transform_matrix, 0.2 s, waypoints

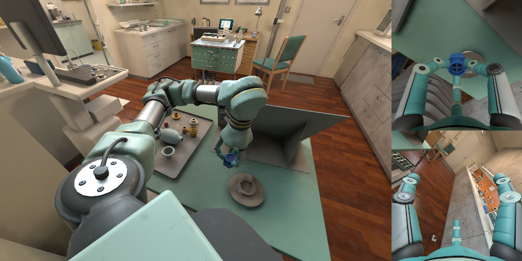R 295 -501 234, 90 43 -7, 42 -83 37, 142, tips 0 -82 147, 71 41 147, -71 41 147. L 375 232 133, 0 1 -100, 99 15 0, 31, tips 0 24 146, 19 -12 146, -21 -12 146. Base. Head 50 42. Camera 77 63 547, 48 57 -67, 77 -64 0
right matrix: -0.099 0.422 0.901 0.295 0.363 -0.828 0.428 -0.501 0.926 0.370 -0.072 0.234; gripper: 0.142; thumb: 0.000 -0.082 0.147; index: 0.071 0.041 0.147; middle: -0.071 0.041 0.147
left matrix: -0.146 0.989 -0.005 0.375 0.989 0.146 0.013 0.232 0.013 -0.003 -1.000 0.133; gripper: 0.031; thumb: 0.000 0.024 0.146; index: 0.019 -0.012 0.146; middle: -0.021 -0.012 0.146
base: 0.000 0.000 0.000
head: 0.872 0.734

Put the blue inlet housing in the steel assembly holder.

right matrix: -0.100 0.422 0.901 0.295 0.363 -0.828 0.428 -0.501 0.926 0.370 -0.071 0.235
left matrix: -0.278 0.961 -0.008 0.387 0.961 0.278 0.013 0.170 0.014 -0.004 -1.000 0.104; gripper: 0.016; thumb: 0.000 0.007 0.139; index: -0.001 0.000 0.135; middle: 0.000 0.001 0.135
head: 0.870 0.734
